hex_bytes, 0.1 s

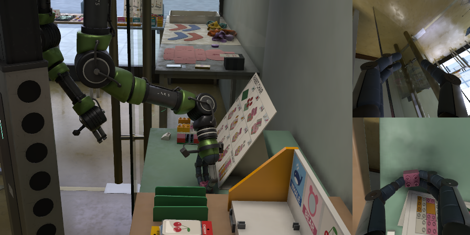R 106 652 1083, 0 100 0, -30 0 95, 25, tips 0 -20 144, 12 22 146, -12 22 146. L -324 712 1570, 8 78 62, -67 -42 61, 41, tips 0 29 145, 12 -28 147, -12 -28 147. Base. Camera 1436, 1 37 93, 100 -2 0

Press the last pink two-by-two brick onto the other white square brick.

7FB8117A78018037E4EBE800800800800800800800800800800800800800800800AD1800800800800800800800800800800800800
